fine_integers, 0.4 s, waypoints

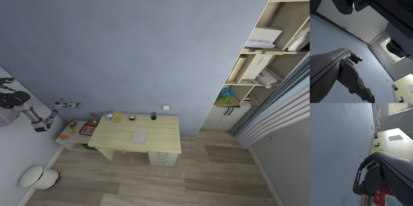R 413 -360 1031, 72 -27 -64, -41 -91 -8, 29, tips 15 15 124, 23 73 125, 5 45 63, -12 43 55, -28 41 51. L 322 -24 1478, -18 -82 -54, 13 53 -84, 96, tips 15 12 123, 26 -104 125, 5 -107 125, -16 -107 122, -39 -101 104. Base. Camera -893 -1089 2035, 67 -20 -71, -32 -95 -3
41298,-35953,103122,26759,-6306,12749,2936,1526,1473,12436,2284,7313,12515,500,4504,6255,-1181,4314,5550,-2784,4061,5080,32226,-2430,147765,-3095,-26586,14446,9600,1511,1239,12292,2575,-10386,12498,500,-10667,12502,-1614,-10666,12204,-3942,-10065,10395,0,0,0

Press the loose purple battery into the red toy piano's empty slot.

41317,-35943,92949,26758,-6305,12750,1403,1820,3284,12134,2187,5643,12115,500,4485,6300,-1159,4256,5576,-2765,4072,5081,32239,-2434,137576,-3093,-26587,14443,9600,1517,1259,12316,2573,-10557,12506,500,-10663,12507,-1630,-10719,12172,-3979,-10232,10388,5,1,0
